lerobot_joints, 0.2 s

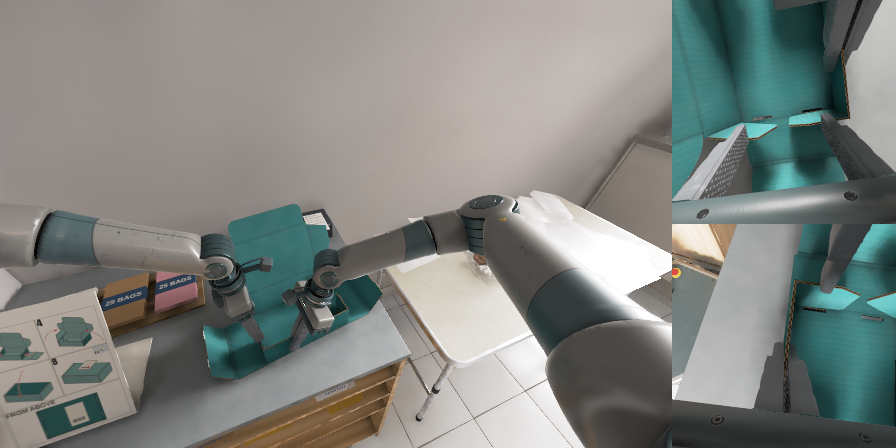R joints 77 28 -108 105 84 -48 -28, 500 1 37, -10 41 -91, 97 24 0, 3. L joints 97 25 -124 108 83 -53 7, 559 92 93, 7 -9 -99, -97 -23 -4, 89. Torso joints 780. Base. Camera 135 -22 717, 76 -19 -62, -25 -97 0
{"right_j1.pos": 76.8, "right_j2.pos": 27.6, "right_j3.pos": -107.9, "right_j4.pos": 104.6, "right_j5.pos": 83.8, "right_j6.pos": -47.7, "right_j7.pos": -28.3, "right_grip.pos": 2, "left_j1.pos": 97.0, "left_j2.pos": 25.2, "left_j3.pos": -123.5, "left_j4.pos": 108.2, "left_j5.pos": 82.7, "left_j6.pos": -53.2, "left_j7.pos": 7.1, "left_grip.pos": 70, "t1.pos": 779.8, "forward.pos": 0.0, "left.pos": 0.0, "turn_left.pos": 0.0}

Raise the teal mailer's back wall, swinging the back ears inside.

{"right_j1.pos": 76.8, "right_j2.pos": 27.5, "right_j3.pos": -107.8, "right_j4.pos": 104.1, "right_j5.pos": 83.8, "right_j6.pos": -47.7, "right_j7.pos": -27.8, "right_grip.pos": 1, "left_j1.pos": 95.0, "left_j2.pos": 25.0, "left_j3.pos": -123.7, "left_j4.pos": 106.0, "left_j5.pos": 84.9, "left_j6.pos": -52.5, "left_j7.pos": 4.4, "left_grip.pos": 70, "t1.pos": 778.7, "forward.pos": 0.2, "left.pos": 0.0, "turn_left.pos": 0.0}
